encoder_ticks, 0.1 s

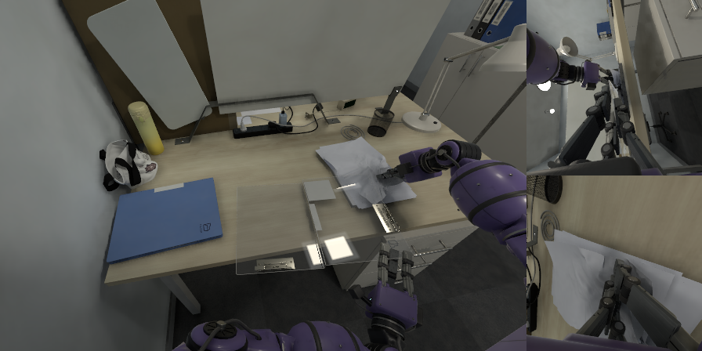R joints 35 57 9 70 -117 59 70, 647 -558 31, 56 5 -83, -82 -9 -57, 0. L joints 59 -10 -95 65 -67 -68 21, 369 -402 33, 80 -60 3, -1 -6 -100, 1. Torso joints 422. Camera 181 -13 599, 68 -13 -72, -19 -98 0
2444,2692,2148,2849,715,2714,2843,0,2722,1932,970,2782,1283,1280,2285,1,422

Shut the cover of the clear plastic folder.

2459,2680,2132,2816,710,2711,2831,0,2712,1933,972,2788,1280,1261,2277,0,421
